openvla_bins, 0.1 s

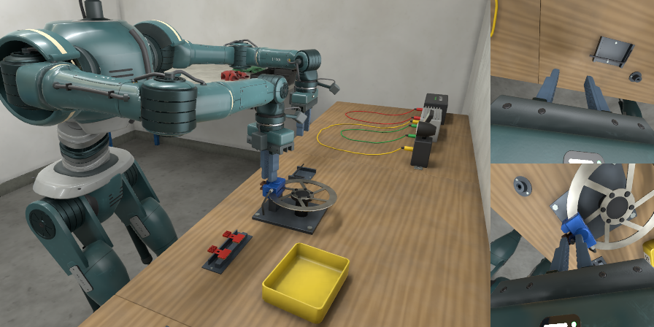R 58 27 908, 1 92 39, 67 28 -69, 13. L 180 -106 1166, 0 92 39, -46 35 -82, 44. Base. Camera 476, 0 -92 -39

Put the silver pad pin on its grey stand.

128 128 128 128 145 135 49 128 128 128 128 128 128 103 128 128 128
